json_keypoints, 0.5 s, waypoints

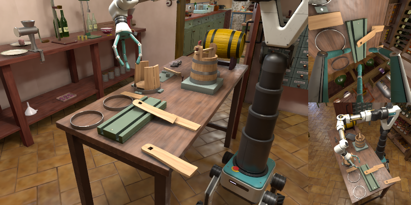R 450 -522 217, 29 52 -80, 40 70 60, 68, tips 0 -40 200, 35 21 200, -35 21 200. Base. Camera 1119 229 517, -67 -59 -45, -66 75 0
{"arm": {"points": [414.9, -585.1, 312.8, 432.2, -553.0, 190.3, 467.0, -491.7, 242.9], "thumb": [0.0, -39.9, 199.7], "index": [34.9, 20.6, 199.6], "middle": [-35.0, 20.7, 199.7]}, "base": [0.0, 0.0, 0.000]}

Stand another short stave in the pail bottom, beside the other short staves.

{"arm": {"points": [410.4, -589.1, 312.0, 428.5, -556.7, 189.7, 463.1, -495.5, 242.7], "thumb": [0.0, -39.6, 199.8], "index": [35.5, 21.1, 199.4], "middle": [-35.6, 21.1, 199.5]}, "base": [-2.3, -1.4, 0.000]}
